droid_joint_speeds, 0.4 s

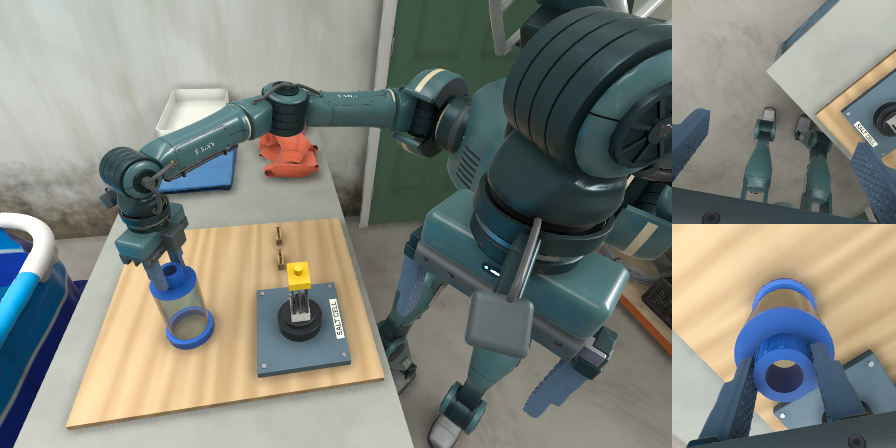R joints 97 30 -103 42 -79 89 -111, 625 -331 993, 0 0 -100, -85 -53 0, 41. L joints 133 15 -122 59 -46 98 -145, 529 137 1220, 0 0 -100, 0 -100 0, 110. Torso joints 396. Base. Camera 728 167 1484, -55 -52 -65, -71 70 4

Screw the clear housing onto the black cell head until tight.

[0.00, 0.00, 0.00, 0.00, 0.00, 0.00, 0.00, 0.71, 0.00, 0.00, 0.00, 0.00, 0.00, 0.00, 0.00, 0.00, 0.000, 0.000, 0.000, 0.000]
